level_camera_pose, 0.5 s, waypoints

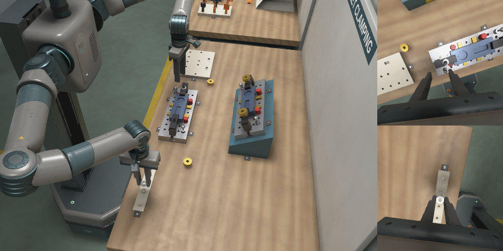R -154 1029 702, 0 100 0, -98 0 18, 24. L -31 960 1239, 0 100 0, -37 0 -93, 53. Base. Camera 1936, 1 72 69, 100 -1 0
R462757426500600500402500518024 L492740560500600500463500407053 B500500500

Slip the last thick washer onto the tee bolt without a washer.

R471748452500600501402500518000 L505743568500600500534500406053
